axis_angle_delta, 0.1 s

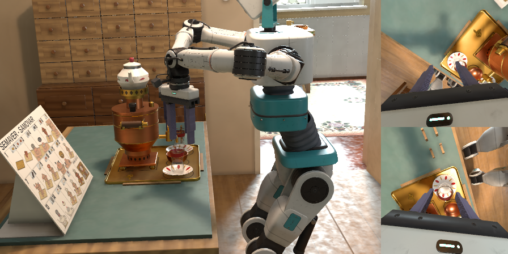R 414 -10 112, 0 1 -100, -87 50 1, 72. L 391 283 166, 0 0 -100, 71 -70 0, 72. Base. Camera 329 1913 675, 2 -96 -28, -100 -1 -4

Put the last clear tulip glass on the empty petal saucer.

right position: -1.2 0.0 3.3
left position: 0.0 0.0 0.0
base: 0.0 0.0 0.0
